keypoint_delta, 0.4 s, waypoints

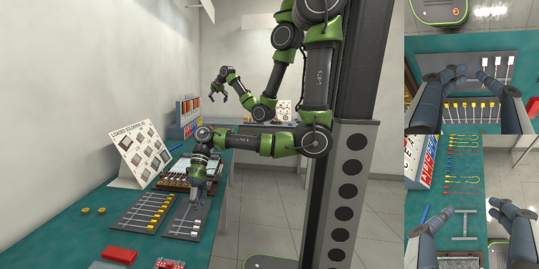R 116 110 1474, 14 78 61, 99 -7 -14, 62, tips 0 -40 146, 12 39 146, -12 39 147. L -15 414 663, 0 100 1, -34 1 -94, 15, tips 0 17 145, 12 -16 147, -12 -15 146. Base. Camera 481, 0 24 97, 100 0 0

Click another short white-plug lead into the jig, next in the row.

R500500500496501501505500500t500500500i500500500m500500500 L505520470504499491495499503t500499500i500500500m500500500 B500500500
